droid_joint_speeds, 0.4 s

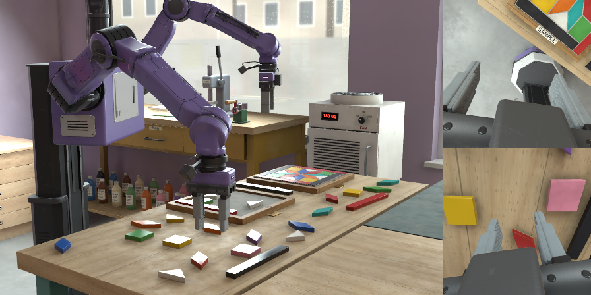R joints 127 35 -8 67 1 -65 -89, 533 -543 61, 0 1 -100, 99 -14 0, 45. L joints 154 4 -5 93 19 -72 15, 529 294 224, 0 0 -100, 0 -100 0, 94. Torso joints 765. Base. Camera 832 -1747 445, -22 96 -17, 98 22 -1

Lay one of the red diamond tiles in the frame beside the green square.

[-0.35, 0.19, 0.17, -0.45, 0.05, -0.13, -0.29, 0.52, 0.00, 0.00, 0.00, 0.00, 0.00, 0.00, 0.00, 0.00, 0.000, 0.000, 0.000, 0.000]
